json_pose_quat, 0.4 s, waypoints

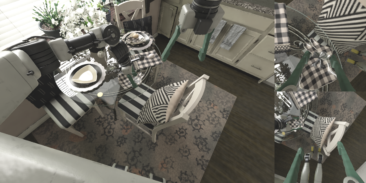R 589 -64 369, 0 0 -100, 26 -97 0, 124. L 668 148 58, 8 -29 -96, -97 -26 0, 77. Camera 216 16 673, 51 13 -85, 25 -97 0
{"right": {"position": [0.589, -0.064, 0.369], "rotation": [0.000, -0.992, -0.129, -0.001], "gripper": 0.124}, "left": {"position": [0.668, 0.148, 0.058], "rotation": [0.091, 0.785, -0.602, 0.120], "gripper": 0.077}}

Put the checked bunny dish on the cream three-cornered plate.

{"right": {"position": [0.588, -0.064, 0.369]}, "left": {"position": [0.627, 0.283, 0.086], "rotation": [0.071, 0.874, -0.461, 0.133], "gripper": 0.057}}
